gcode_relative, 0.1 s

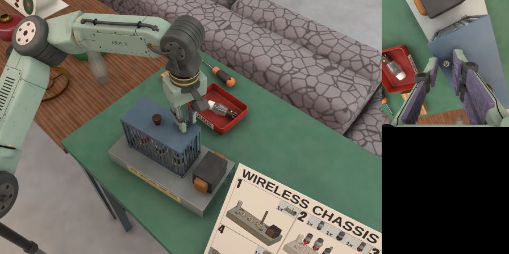R 705 -100 201, 0 0 -100, -100 7 0, 22. Base. Camera 452 -512 833, 32 49 -81, 83 -56 -2

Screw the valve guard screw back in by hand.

G91 G1 X0.1 Y0.0 Z-0.4 A0.0 B0.0 C2.8 S0.2
